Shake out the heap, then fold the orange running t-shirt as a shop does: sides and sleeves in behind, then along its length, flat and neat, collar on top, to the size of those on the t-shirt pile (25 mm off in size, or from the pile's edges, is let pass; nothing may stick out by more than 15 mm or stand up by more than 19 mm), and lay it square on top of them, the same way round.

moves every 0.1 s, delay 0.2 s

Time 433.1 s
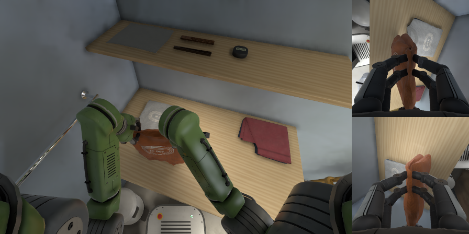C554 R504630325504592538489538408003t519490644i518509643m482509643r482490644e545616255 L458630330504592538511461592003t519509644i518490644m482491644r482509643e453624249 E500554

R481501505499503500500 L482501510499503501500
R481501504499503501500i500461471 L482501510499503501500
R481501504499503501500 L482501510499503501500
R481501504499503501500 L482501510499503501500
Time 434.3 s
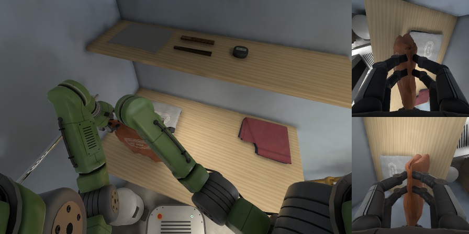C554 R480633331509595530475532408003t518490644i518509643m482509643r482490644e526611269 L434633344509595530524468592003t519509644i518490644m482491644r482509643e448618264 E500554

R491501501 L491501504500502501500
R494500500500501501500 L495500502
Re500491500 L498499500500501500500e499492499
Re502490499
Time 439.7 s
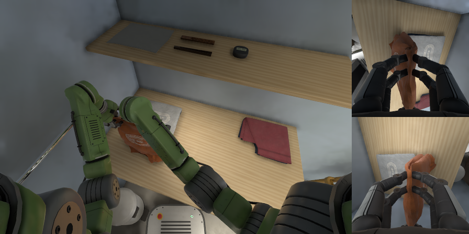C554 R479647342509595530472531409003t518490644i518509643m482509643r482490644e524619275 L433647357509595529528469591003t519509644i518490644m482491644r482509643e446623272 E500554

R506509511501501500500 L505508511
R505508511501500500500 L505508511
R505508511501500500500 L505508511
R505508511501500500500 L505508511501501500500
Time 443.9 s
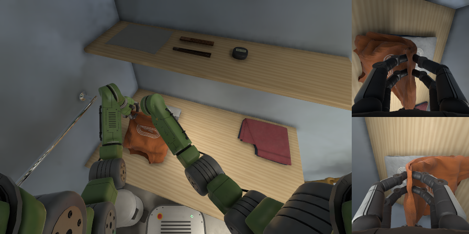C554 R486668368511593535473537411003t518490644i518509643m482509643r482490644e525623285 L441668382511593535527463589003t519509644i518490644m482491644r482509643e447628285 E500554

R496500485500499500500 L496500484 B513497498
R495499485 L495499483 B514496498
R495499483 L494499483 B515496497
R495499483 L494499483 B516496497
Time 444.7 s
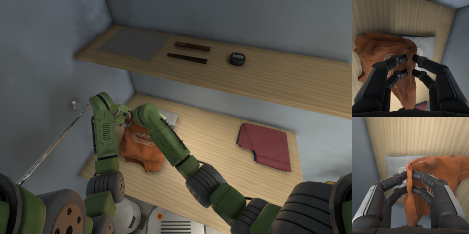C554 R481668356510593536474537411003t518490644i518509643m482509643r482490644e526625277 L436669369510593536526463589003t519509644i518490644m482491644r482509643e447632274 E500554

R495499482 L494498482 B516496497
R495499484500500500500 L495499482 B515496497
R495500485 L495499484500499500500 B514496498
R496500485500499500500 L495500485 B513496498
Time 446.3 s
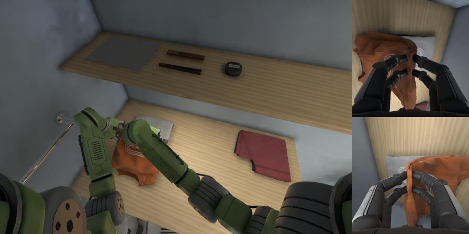C554 R475668340510593536476537411003t518490644i518509643m482509643r482490644e527627269 L429669352510593536524463590003t519509644i518490644m482491644r482509643e448635261 E500554

R501499499
Re499503501 L501498499e499503502
R501498499e499506501 Le499507503
Re498508502 Le499509504
Re497509503 Le498510505
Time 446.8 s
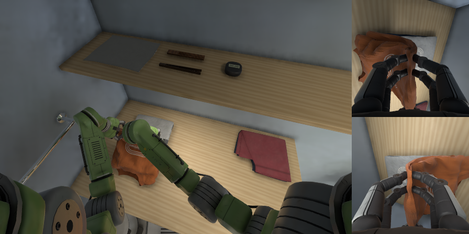C554 R475668340510593536475537410003t518490644i518509643m482509643r482490644e527628269 L429668352510593536524463590003t519509644i518490644m482491644r482509643e448635261 E500554

Re497509503 Le498510505
Re498507502 Le498509505
Re498505502 Le498507504
Re498504502 Le499505503
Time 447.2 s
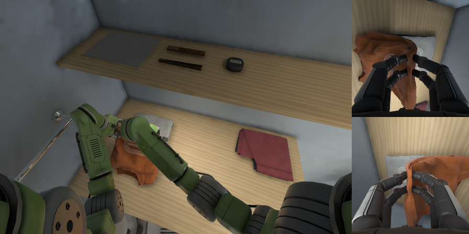C554 R475662340510593536476537411003t518490644i518509643m482509643r482490644e526626270 L429662352510593536524463589003t519509644i518490644m482491644r482509643e448634263 E500554

Re499503501 Le499503503
Re499502501 Le499502502
Re499502501 Le499502502
Re499502501 Le499502502
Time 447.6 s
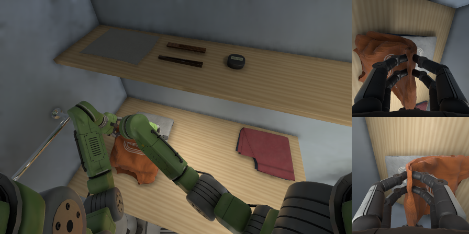C554 R475660340510593536476537411003t518490644i518509643m482509643r482490644e525625270 L429660352510593536524463590003t519509644i518490644m482491644r482509643e447634263 E500554

Re499501501 Le499502502
hold
hold
hold
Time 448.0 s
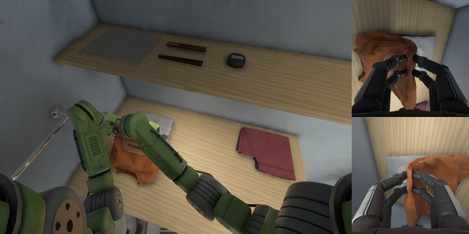C554 R475659340510593536476537410003t518490644i518509643m482509643r482490644e525625271 L429659352510593536525463590003t519509644i518490644m482491644r482509643e447633264 E500554

Re500501501 Le499500501
Le499504502
hold
hold
hold
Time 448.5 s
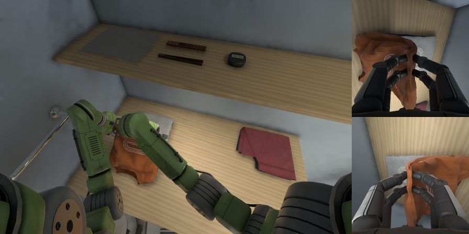C554 R475658340510593536476537411003t518490644i518509643m482509643r482490644e525624271 L429658352510593536524463590003t519509644i518490644m482491644r482509643e447633264 E500554

hold
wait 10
R502500501 L502500501
R502501503 L502501503
R503503506 L503502506
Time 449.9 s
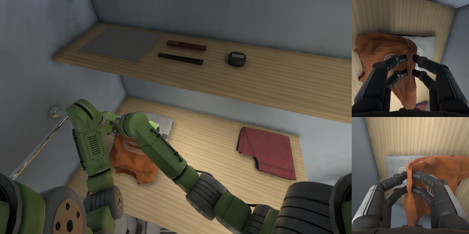C554 R475658340510593536476537411003t518490644i518509643m482509643r482490644e525624271 L430658352510593536525463589003t519509644i518490644m482491644r482509643e447633265 E500554

R503504509 L503504508
R504505511 L504505511
R505505511 L504505512
R505505512 L504505512
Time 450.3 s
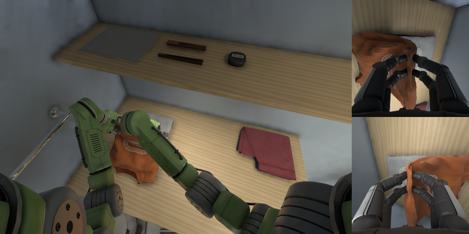C554 R476660344510593536476537410003t518490644i518509643m482509643r482490644e525625273 L430660356510593536524463590003t519509644i518490644m482491644r482509643e447633267 E500554

R505506512 L504505512
R504506512 L505505512
R504505512 L505505512
R505505512500500501500 L504505512500500501500
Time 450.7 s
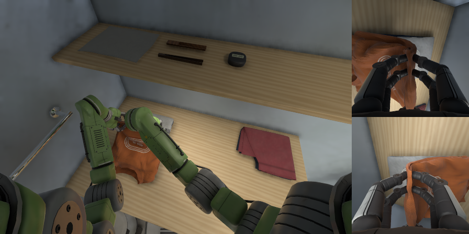C554 R477663350510593536476537410003t518490644i518509643m482509643r482490644e524625275 L432663362510593536524463590003t519509644i518490644m482491644r482509643e446633271 E500554

R505506512 L504505512
R505506512 L504505512500500500500
R504505512500500500500 L505505512
R504505512 L504505512
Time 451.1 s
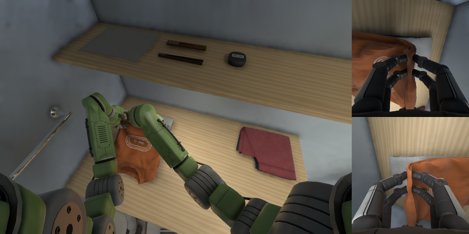C554 R479665355509593535475537410003t518490644i518509643m482509643r482490644e524625278 L433665367510593535525464590003t519509644i518490644m482491644r482509643e446633275 E500554

R504505512 L504505512
R505506512 L504505513
R504505512 L505505512500500501500
R504505511 L505505510
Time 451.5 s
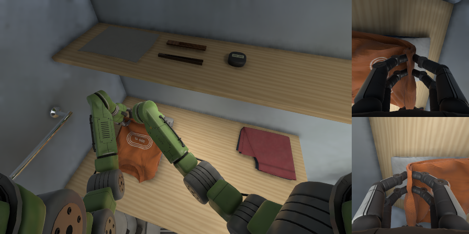C554 R480668361510593535476536410003t518490644i518509643m482509643r482490644e524625281 L435668373510593535524464590003t519509644i518490644m482491644r482509643e446632279 E500554

R504504509 L504503509
R503503506499500501500 L503502507
R502501504 L502501505
R502500502500500500500
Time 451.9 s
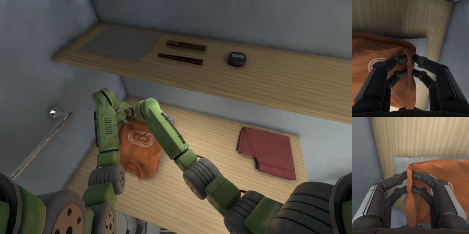C554 R481670365509593535475536410003t518490644i518509643m482509643r482490644e523624284 L436670377509593535525464590003t519509644i518490644m482491644r482509643e446632282 E500554

hold
hold
L501499499500500500500
L501499499
R502499499
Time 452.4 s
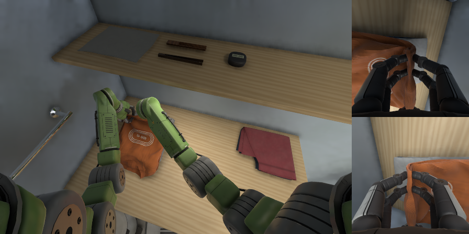C554 R481670366509593534476536410003t518490644i518509643m482509643r482490644e523624284 L436671378509593535524464590003t519509644i518490644m482491644r482509643e446632283 E500554

hold
hold
R502500499
hold
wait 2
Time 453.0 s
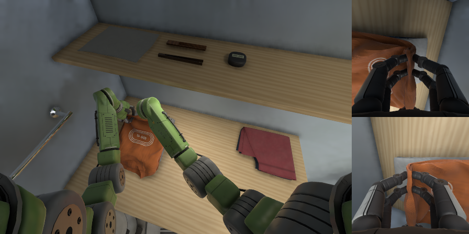C554 R482671366509593534475536410003t518490644i518509643m482509643r482490644e523624284 L436671378509593535524464590003t519509644i518490644m482491644r482509643e446632283 E500554

R501502499 L501502499
R501509499e500508501 L501509499e500509501
R501517499e500517501 L501517499e500517501
R501522499e500522501 L501522499e500522501
R500522500e500521501 L501522499e500521501
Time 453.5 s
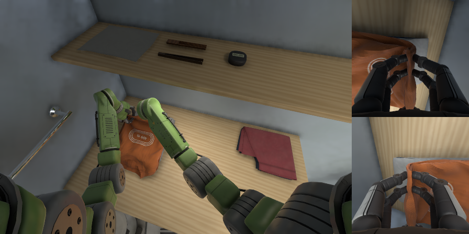C554 R482672366509593534476536410003t518490644i518509643m482509643r482490644e523625284 L436671378509593535524464590003t519509644i518490644m482491644r482509643e446632283 E500554

R501519499e500520501 L501519499e500520501
R501511498e500516501 L500511499e499516502
L500503499
R501499499 L501499499
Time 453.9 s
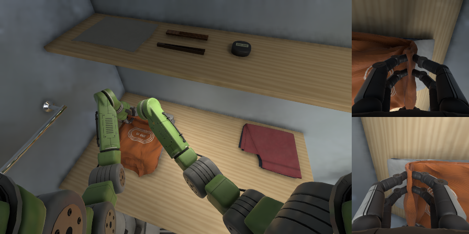C554 R482671366509593534475536410003t518490644i518509643m482509643r482490644e523625284 L436671378509593535524464590003t519509644i518490644m482491644r482509643e446632283 E500554

hold
hold
hold
R501500501 L501500501
R502501503 L502500502499500500500
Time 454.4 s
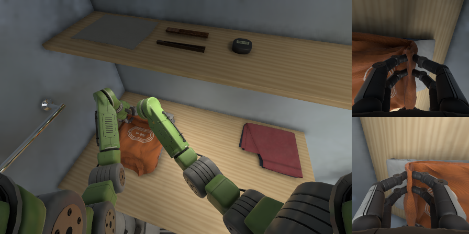C554 R482671366509593534475536410003t518490644i518509643m482509643r482490644e523624284 L436671378509593535524464590003t519509644i518490644m482491644r482509643e446632283 E500554

R502502505499500501500 L502501504
R503502506498500501500 L503502507498500501500
R503502508498500501500 L504502509498500501500
R504503510497500501500 L504502510498500501500
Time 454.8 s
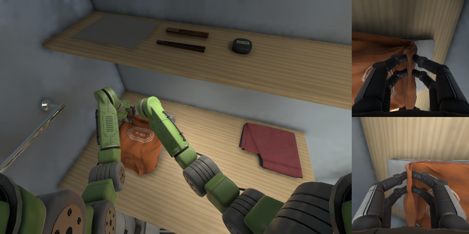C554 R482671368509594534475535410003t518490644i518509643m482509643r482490644e523624286 L436672380509594533524465591003t519509644i518490644m482491644r482509643e446631286 E500554

R504503511 L503503510498500501500
R504503510498500501500 L503503510498500501500
R504503509497500501500 L504503510498500501500
R504502510 L504503510497500501500
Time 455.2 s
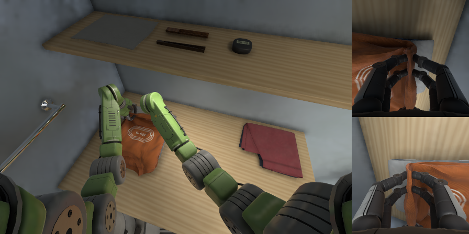C554 R483673372508595530475531408003t518490644i518509643m482509643r482490644e522622290 L438673384508595530525469592003t519509644i518490644m482490644r482509643e446628291 E500554

R503503510498500501500 L504503511
R504503511498500501500 L503503511498500501500
R504503511497500501500 L503503510498500501500
R503503510 L504502510498500501500
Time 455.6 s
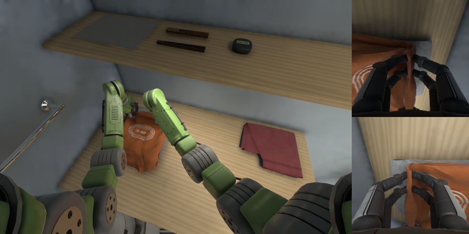C554 R484675377507596526475527407003t518490644i518509643m482509643r482490644e522619295 L439675389507596526525473593003t519509644i518490644m482490644r482509643e446625297 E500554

R503503509498500501500 L504502509498500500500i500541470
R504502507498500501500 L503501508498500500500
R503500505 L502501505
R502501503499500500500 L502500503r500461472
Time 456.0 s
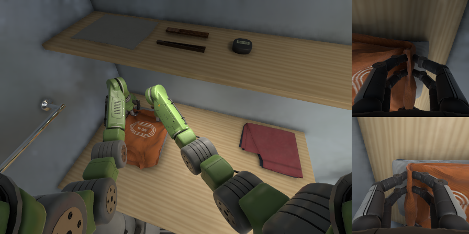C554 R485677381506597523475524406003t518490644i518509643m482509643r482490644e521616300 L440677393507597523525476594003t519509643i518490644m482490644r482509643e446621303 E500554

L502500501500500501500
L501499500
Rm500460471
hold
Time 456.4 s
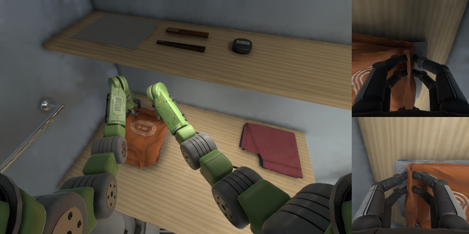C554 R486677382506597522475522406003t518490644i518509643m482509643r482490644e521614302 L440677395506597522525477594003t519509643i518490644m482490644r482509643e446620304 E500554

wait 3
R501499500
R502499501 L501499500499500500500
R503499502499499501500 L502499501
R503500502 L502499501499499500500
R503500503499499501500 L503500501499499501500
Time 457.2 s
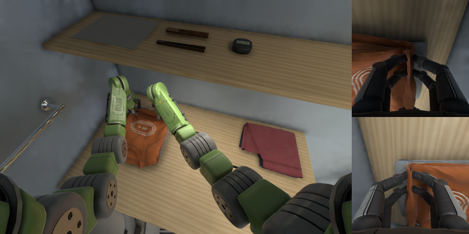C554 R486677383506597522475523406003t518490644i518509643m482509643r482490644e521614302 L440677395506598521525478594003t519509643i518490644m482490644r482509643e446619305 E500554

R503500504498499500500 L503499502498499501500
R503499505498499500500 L503499502
R504499504499498501500 L503499502499499500500
R504499504499498501500 L503500502499498500500
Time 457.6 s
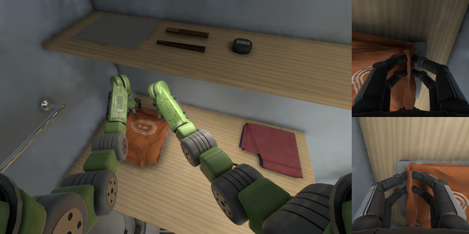C554 R487678385505598519477520405003t518490644i518509643m482509644r482490644e520611305 L441677396505598519523480595003t519509643i518489644m482490644r482509643e446618307 E500554

R504500504 L503499501498498501500
R503499504498499500500 L502499502
R503499504 L502499502499499500500
R503499504498499501500 L503500502498499500500
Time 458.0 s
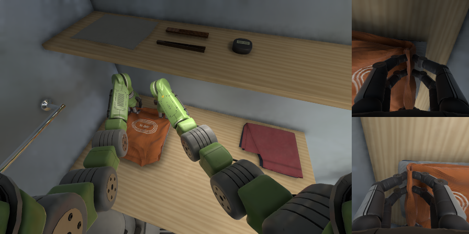C554 R488678387504598518479518404003t518490644i518509644m482509644r482490644e521609308 L442678397504598517521483596003t519509643i518489644m482490644r482509643e447616310 E500554

R503500503498498501500 L503500501498499500500
R504500503 L502499501499499501500
R504499503 L502499501499499501500
R503499502499499501500 L502499501
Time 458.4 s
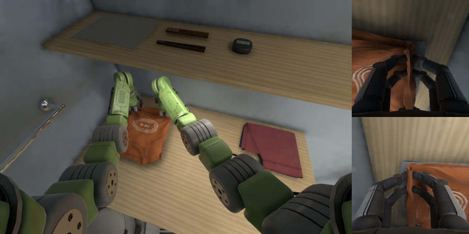C554 R488678389503599515481515403003t518490644i518509644m482509644r482490644e521606311 L442678398504599515520485597003t519509643i518489644m482490644r482509643e447613312 E500554

L502498500500499500500
hold
hold
hold
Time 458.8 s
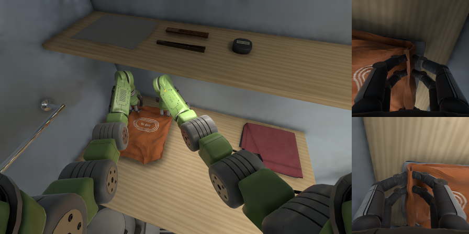C554 R489678390502599514482514403003t518490644i518509644m482509644r482490644e521604312 L443678399503599514518486597003t519509643i518489644m482490644r482509643e448612313 E500554

hold
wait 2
R502499498
hold
hold
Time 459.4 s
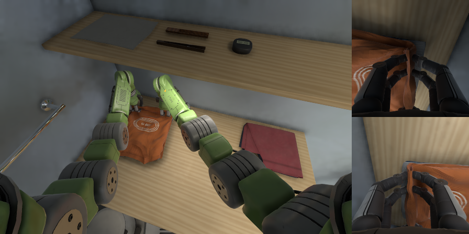C554 R489678390502599514482514403003t518490644i518509644m482509644r482490644e521605312 L443678399503599514518486597003t519509643i518489644m482490644r482509643e448612313 E500554

hold
L501500499
R502500499 L501500500
R502500500500501500500 L501500501
R502501500 L501500501500501500500
R501501501 L501501502
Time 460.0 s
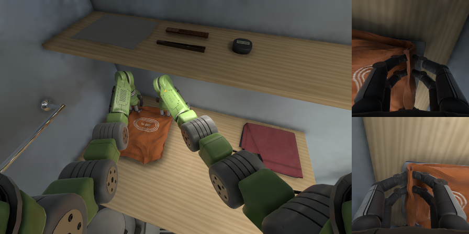C554 R489679390502599514482514403003t518490644i518509644m482509644r482490644e521604313 L443678400503599514518486597003t519509643i518489644m482490644r482509643e448612314 E500554

R501501501500501500500 L502502502500501500500
R502501501 L502502502500501500500
R502502500 L501501502
R502502500500501500500 L501501503500501500500
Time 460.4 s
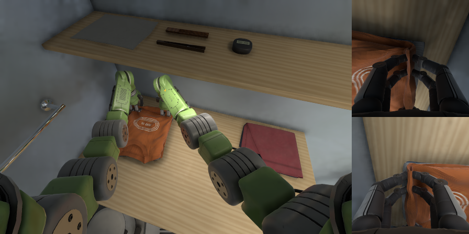C554 R489679392503599514480514403003t518490644i518509644m482509644r482490644e520602314 L443679401503599514520486597003t519509643i518489644m482490644r482509643e447610315 E500554

R502501501 L502501503
R502501500 L502502502
R501501500 L501501501500501501500
R501500499501501500500 L501500501
